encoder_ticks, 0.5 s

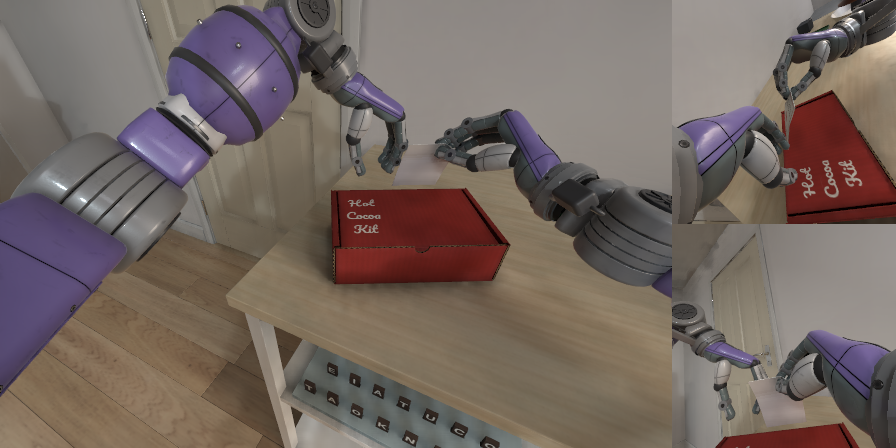R joints 103 58 -65 116 -6 -24 124, 641 -87 943, 51 77 -37, 75 -19 64, 0, tips 15 42 123, 20 54 124, 4 52 125, -13 51 121. L joints 123 12 -47 56 79 -88 -26, 666 8 900, -5 -2 -100, -41 91 0, 31, tips 15 -24 125, 21 -70 125, 4 -70 125, -13 -71 122. Torso joints 210. Base. Camera 230 12 1104, 80 11 -60, 13 -99 0
3215,2709,1312,3372,1985,1776,3459,0,15,42,123,20,54,124,4,52,125,-13,51,121,3451,2181,1511,2684,2952,1045,1752,31,15,-24,125,21,-70,125,4,-70,125,-13,-71,122,210,0,0,2048

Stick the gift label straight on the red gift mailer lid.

3149,2707,1342,3402,1928,1740,3474,0,15,48,121,21,50,123,4,51,124,-12,52,121,3450,2184,1512,2688,2952,1047,1753,31,15,-24,125,21,-69,125,4,-70,125,-13,-71,122,210,0,0,2048
